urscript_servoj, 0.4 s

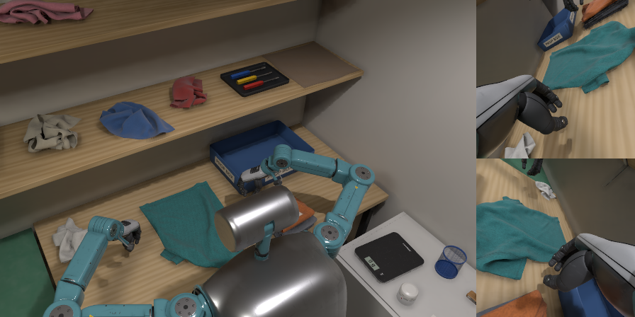R joints 109 68 -84 118 94 -63 6, 493 -229 139, 0 0 -100, 70 71 0, 19, tips 15 29 124, 21 63 126, 4 64 125. L joints 105 68 -83 114 97 -61 -4, 503 243 121, 0 0 -100, -65 76 0, 20, tips 15 -29 124, 21 -64 125, 4 -64 125. Torso joints 209. Base. Camera -444 472 1311, 63 -43 -65, -53 -84 4
servoj([1.9017, 1.1842, -1.4623, 2.0650, 1.6388, -1.0959, 0.1082]) # right
rq_move(203) # right
set_thumb([0.015, 0.029, 0.124]) # right
set_index([0.021, 0.063, 0.126]) # right
set_middle([0.004, 0.064, 0.125]) # right
servoj([1.8385, 1.1921, -1.4567, 1.9891, 1.6948, -1.0679, -0.0695]) # left
rq_move(203) # left
set_thumb([0.015, -0.029, 0.124]) # left
set_index([0.021, -0.064, 0.125]) # left
set_middle([0.004, -0.064, 0.125]) # left
set_torso([0.209])
set_base([0.000, 0.000, 0.0000])

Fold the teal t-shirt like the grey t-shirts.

servoj([1.9030, 1.1818, -1.5189, 2.1059, 1.5893, -1.0456, 0.1557]) # right
rq_move(237) # right
set_thumb([0.015, 0.035, 0.124]) # right
set_index([0.021, 0.056, 0.125]) # right
set_middle([0.004, 0.058, 0.125]) # right
servoj([1.8469, 1.1673, -1.4857, 2.1576, 1.4447, -1.0625, 0.3627]) # left
rq_move(232) # left
set_thumb([0.015, -0.033, 0.124]) # left
set_index([0.021, -0.058, 0.125]) # left
set_middle([0.004, -0.058, 0.125]) # left
